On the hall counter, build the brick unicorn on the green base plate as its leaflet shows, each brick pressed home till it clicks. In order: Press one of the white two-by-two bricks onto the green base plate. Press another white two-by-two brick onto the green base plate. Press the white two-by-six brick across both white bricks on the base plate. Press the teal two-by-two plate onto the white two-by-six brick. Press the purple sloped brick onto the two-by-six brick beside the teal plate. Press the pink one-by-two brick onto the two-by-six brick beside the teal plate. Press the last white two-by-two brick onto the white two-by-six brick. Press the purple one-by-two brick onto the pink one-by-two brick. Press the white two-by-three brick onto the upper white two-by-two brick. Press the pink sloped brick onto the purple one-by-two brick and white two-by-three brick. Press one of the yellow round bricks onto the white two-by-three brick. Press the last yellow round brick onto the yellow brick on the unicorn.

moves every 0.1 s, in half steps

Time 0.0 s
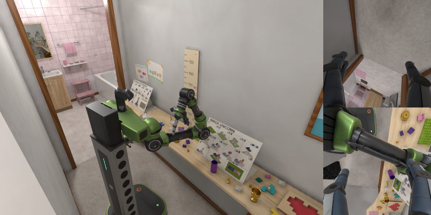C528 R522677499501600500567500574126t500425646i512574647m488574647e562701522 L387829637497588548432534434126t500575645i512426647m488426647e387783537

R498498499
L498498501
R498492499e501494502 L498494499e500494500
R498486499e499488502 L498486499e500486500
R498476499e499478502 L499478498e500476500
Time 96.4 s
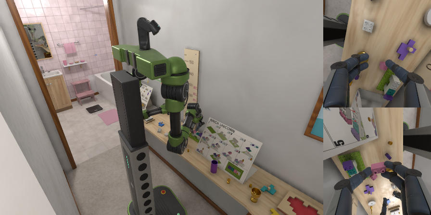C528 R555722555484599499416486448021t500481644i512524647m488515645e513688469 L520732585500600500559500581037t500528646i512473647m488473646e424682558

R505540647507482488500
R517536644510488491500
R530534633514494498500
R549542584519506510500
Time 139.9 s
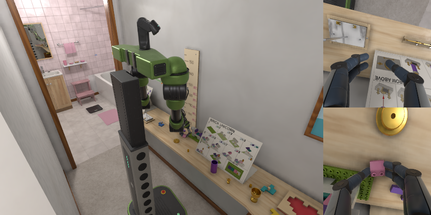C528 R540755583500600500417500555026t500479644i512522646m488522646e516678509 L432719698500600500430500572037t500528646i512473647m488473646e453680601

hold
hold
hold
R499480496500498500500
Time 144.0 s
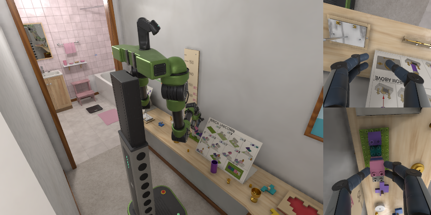C528 R563734582498600498423497436029t500477644i512523646m488523646e521684491 L432719698500600500430500572037t500528646i512473647m488473646e453680601

Rt500497500i500503500m500503500
R499500496
hold
R499496496t500499500i500501500m500501500
R499480496t500498501i500501500m500502500
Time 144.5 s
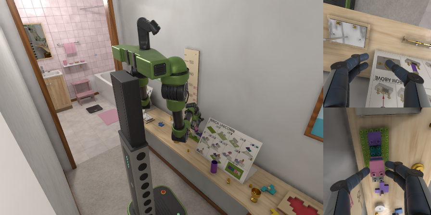C528 R563734582498600498423497436034t500475644i512526646m488526646e521684491 L432719698500600500430500572037t500528646i512473647m488473646e453680601

R498460494t500497501i500501500
R491442480
R481438459502502499500t500503500i500496500m500496500
R464464425501506498500t500504500
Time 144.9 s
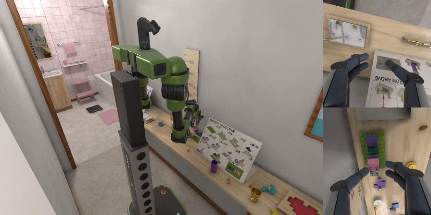C528 R561725579498600498423497437034t500474645i512525646m488525646e520685489 L432719698500600500430500572037t500528646i512473647m488473646e453680601

R450500395501508498500i500496500m500496500
R440528375499508498500t500499500i500500501m500500501
R437540370499508498500t500505499i500496499m500496499
R437542370499508498500t500502500i500498500m500497500
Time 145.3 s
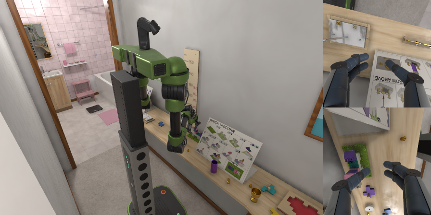C528 R552729558499600499420499441027t500477645i512522646m488522646e513688470 L432719698500600500430500572037t500528646i512473647m488473646e453680601

R439544371501510498500t500506499i500495499m500494499
R440546375502510499500t500500501i500500501m500499501
R445548384502508499500t500505499i500495499m500496499
R460548417t500498501i500501500m500501500
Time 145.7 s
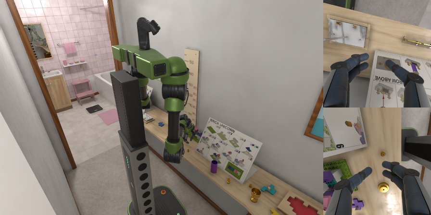C528 R542737538500600500417500445020t500481645i512518646m488518646e506685446 L432719698500600500430500572037t500528646i512473647m488473646e453680601

R477546452500502500500i500501500
R494532483t500497501
hold
hold
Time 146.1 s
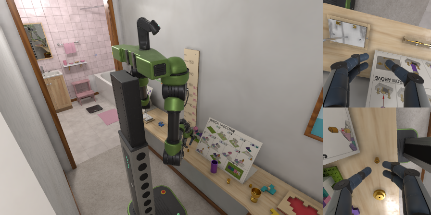C528 R540743534500600500416500445024t500479645i512520646m488520646e505683440 L432719698500600500430500572037t500528646i512473647m488473646e453680601

hold
hold
R498518499
R498540501
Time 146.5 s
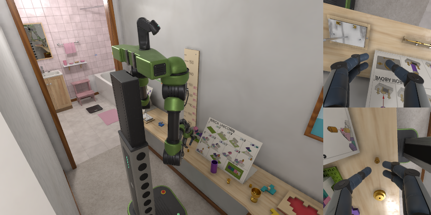C528 R540744534500600500416500445024t500479645i512520646m488520646e505683440 L432719698500600500430500572037t500528646i512473647m488473646e453680601

R498556501
R500556500
R499542498
R499526498
